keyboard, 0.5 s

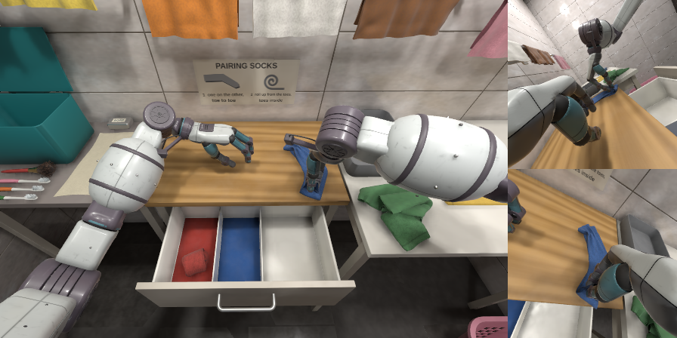R 172 535 423, -8 97 -23, 30 24 92, 0, tips 21 49 154, 30 67 156, 6 63 155. L -47 510 499, 50 87 0, -87 50 0, 36, tips 21 -30 153, 30 -86 154, 6 -86 154. Base. Head 0 48. Camera 1409, 0 74 67, 100 0 0

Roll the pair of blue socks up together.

R> a1 f5 w2 i11 l4
